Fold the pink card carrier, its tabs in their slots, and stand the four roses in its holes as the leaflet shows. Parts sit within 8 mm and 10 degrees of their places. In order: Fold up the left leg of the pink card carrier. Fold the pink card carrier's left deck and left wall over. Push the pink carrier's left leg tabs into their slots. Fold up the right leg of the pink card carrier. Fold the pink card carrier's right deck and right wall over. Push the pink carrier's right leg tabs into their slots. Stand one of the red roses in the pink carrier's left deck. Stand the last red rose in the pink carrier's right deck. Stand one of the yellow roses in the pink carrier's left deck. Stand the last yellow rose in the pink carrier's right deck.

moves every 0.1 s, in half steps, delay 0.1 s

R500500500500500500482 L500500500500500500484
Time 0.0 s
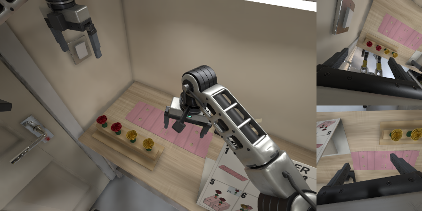C551 R523610312500600500404500528110e558575252 L439565355500600500596500472110e401541301

R490502508500518500500e494488506 L510514505
R473504520500546500468e483478518 L527538512
R458504531500572500500e471478533 L542560520
R449506538500590500474 L548574524
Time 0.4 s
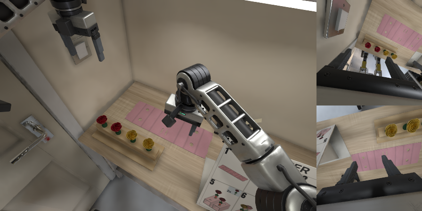C551 R519611315500600500414500550067e556573254 L443571356500600500596500472094e402543302

R444506540500598500500 L546584525
R442508541500602500474 L542588526
R442508541500602500500 L537590523
R444508540502600499485 L531590523
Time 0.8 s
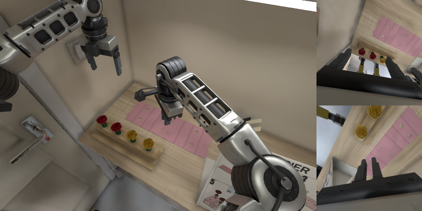C551 R506612324500600499472501596015e547571264 L453590362500600500596500472094e409552306

R449506536502590499500 L522580520
R459504529503574501500 L512564517
R474502517501546502500 L508540510
R490502508500518500500 L503516503
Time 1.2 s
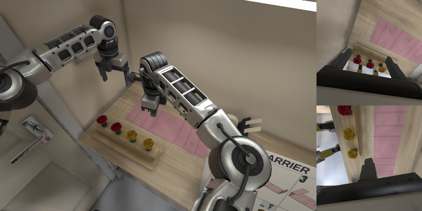C551 R496614331500600500533500594000e537570272 L457606366500600500596500472094e413562309

hold
L500498500
hold
hold
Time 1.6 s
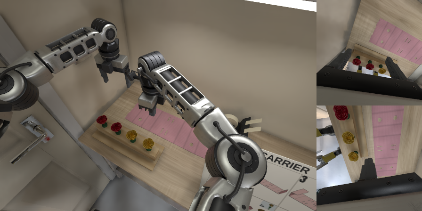C551 R495614332500600500537500593000e535570273 L457607366500600500596500472094e413563310

B500500494
B500500479
L502500499 B500500461
R504500499 B500500449
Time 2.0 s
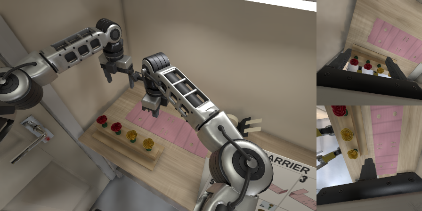C551 R500614329500600500540500592000e537570270 L463607365500600500595500468094e416563310

L504500498 B500500447
B500500455
B500500469
hold
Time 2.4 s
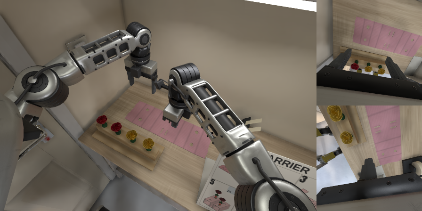C551 R517614318500600500553500585000e544570254 L486607360500600500589500454094e431563312

R497500502 L497500502e497492499
hold
hold
R502500499
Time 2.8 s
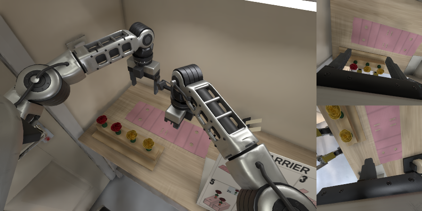C551 R517614318500600500554500584000e545569252 L487607359500600500588500453094e433562312

hold
hold
R496522516502534503500 L497522511
R494546534507568508500 L493546520499500498500
R493562548506578510500 L490564527
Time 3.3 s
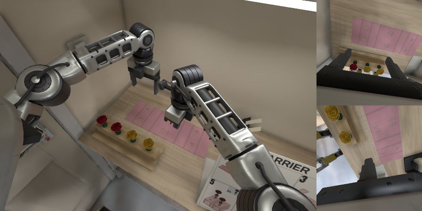C551 R517615319499600501563500578000e544570253 L487609360500600500588500453094e433563313

R491568556507578512500 L487574529499502498500
R488576560507578517500 L481582527
R489582564508578518500 L478588526499500498500
R487584565507578519500 L477592525496500498500
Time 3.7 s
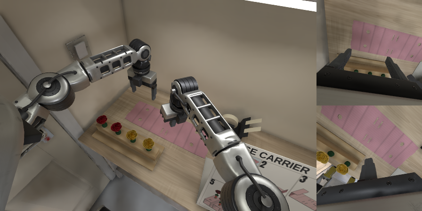C551 R515630331492599508596506529000e541579258 L483625366501600499588498453094e431572317

R487584565504576523500 L474590522
R489580562502576524500 L473584518499500498500e487536510
R489572557500572523500 L473578513499502498500
R490560550503544517500 L478566510
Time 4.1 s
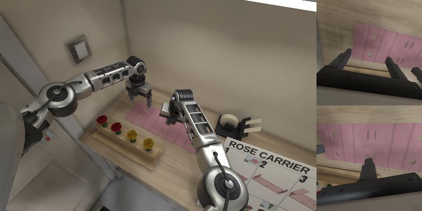C551 R513649345483597518593522471000e532590264 L478645371503600497588496453094e428582319

R492550542508514509500 L482554506499500498500
R497528523 L489530504
R500508507
hold
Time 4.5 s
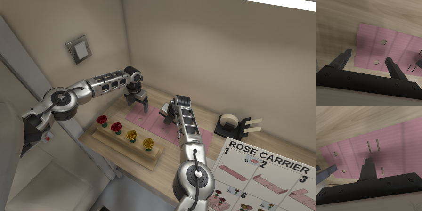C551 R511660354479595524583531454000e521597269 L474656373504600496588495452094e426588320

hold
R500512500 L502518499502500499500
R500522500502500499500 L501534497
R499524503 L502538496502500499500
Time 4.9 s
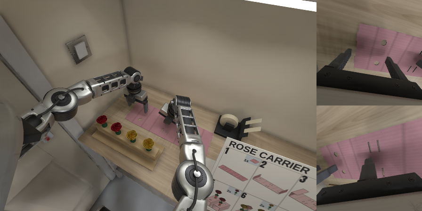C551 R511660354479595525584531454000e520598269 L474658372504600497588495452094e426589320

R501518502502500499500 L505530497
R500514500502500499500 L507518496502500499500
L510508497
R497514499 L513506495
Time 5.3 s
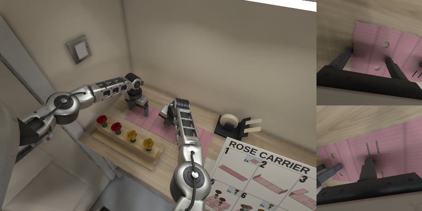C551 R511663354479594526584531455000e520599269 L475664372504600499588495452094e426592320

R496514500 L515506494
hold
R494512501 L510504497498500497500
hold
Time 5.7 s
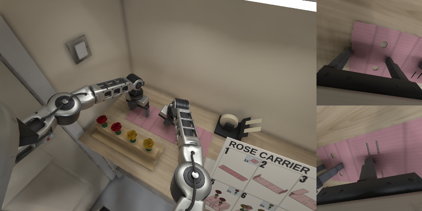C551 R511663354480594526584531455000e520599269 L476664371504600499588496452095e427592319

hold
L508498498
L508492498
L508482498
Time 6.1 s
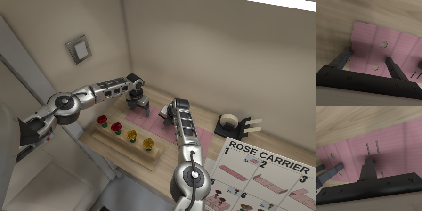C551 R511663354480594526584530455000e520599269 L476663371504600499588496453095e427592319

L510476497
L511466496
L515460494497500499500
L522456490
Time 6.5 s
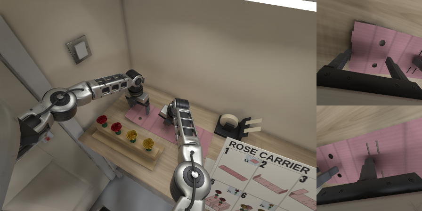C551 R511663354480594526584530455000e520599269 L476657371504600499588496453095e426589320

L527454487496502498500
L534456483
L539458480
R494512501 L543464478e522474485
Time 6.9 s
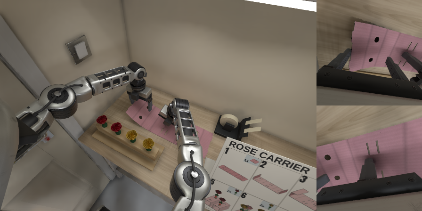C551 R511663354480595526584530455000e520599269 L480647369503600498588496453096e428584319

Re497506499 L537472481500500496500e516478491
L500496500498500497500
L463522519495502499500
L450542529495500499500
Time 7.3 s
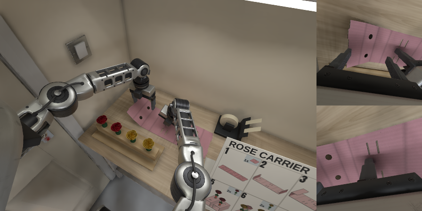C551 R511663354480594526584530455000e520599269 L482643368504600498588495452094e430580318

L457558525495500496500
L476566514498500492500
L490564506498500492500
L498538504
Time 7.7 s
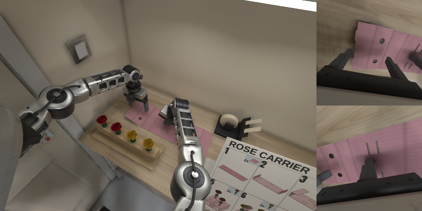C551 R511663354480594526584530455000e520599269 L475656372508600495588491452094e424587321

L501512502
L501502502502500499500
hold
hold
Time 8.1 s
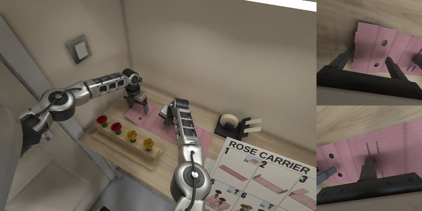C551 R511663354480594526584530455000e520599269 L474659372509599495587490452094e423590321

hold
hold
hold
L499502503
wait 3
L509510499
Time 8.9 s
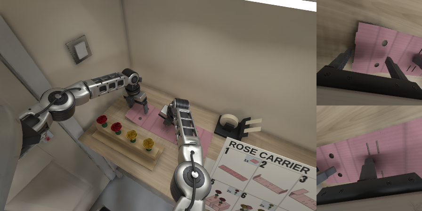C551 R511663354480594526584530455000e520599269 L474659372509599495587490452094e423590321

L516512495
L517498493504500507500
L514478496507500512500
L519464493508500509500
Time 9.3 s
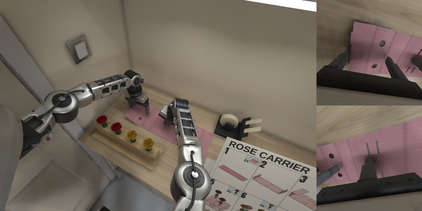C551 R511663354480594526584530455000e520599269 L476660371507600496588492453094e426590320

Re496506500 L525458488506500503500e506460499
L532460484505502501500
L536464482504502500497
L536468482505500497500
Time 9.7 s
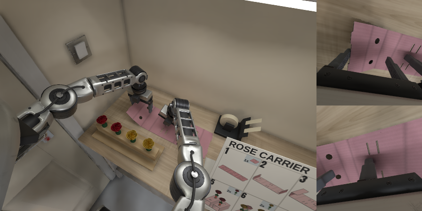C551 R511663354480594526584530455000e520599269 L481651369502600502588500452095e429583319

L532474484504500495478
L525480488504500495500
L518486492504502495462
L513490495
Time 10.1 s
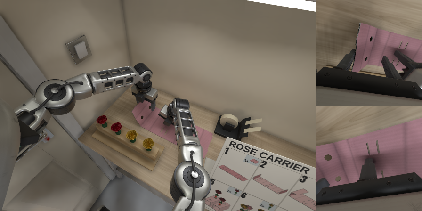C551 R511663354480594526584530455000e520599269 L486644366503600507588501452072e429578318

L509494495501500497460
L505498497499500498465
L501502502
hold
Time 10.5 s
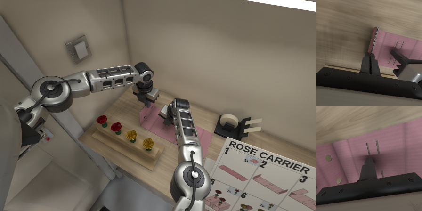C551 R511663354480594526584530455000e520599269 L488642365505600509588500452002e428576319

hold
L508490498500500504500
L515478494502500508500
L524470489503500510500
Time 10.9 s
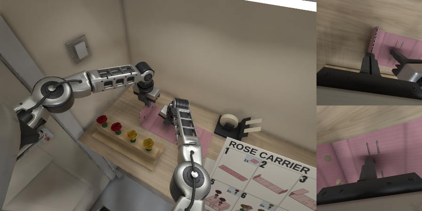C551 R511663354480594526584530455000e520599269 L489640365503600510587502452002e429576318

L527470487503500510500
L518480492503500505500
L503496501
L475520517497500495500
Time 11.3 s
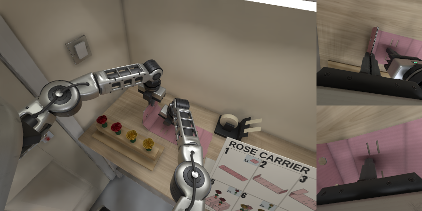C551 R511663354480594526584531455000e520599269 L493636363497599512587509452002e436575314

L452542528496500493500
L443554533502500503500e465510523
L448558530508500518500e499522505
L462554522513498527500e519538496
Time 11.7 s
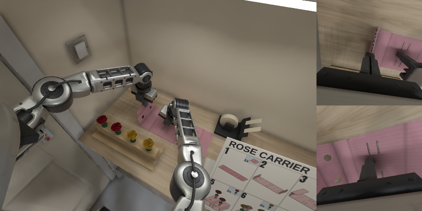C551 R511663354480594527584531455000e520599269 L483644368498599513587508451002e428576319

L474550515515498530500e533544485
L486546508514500529500e542546480
L493542504512500525500
L498536501507500517500
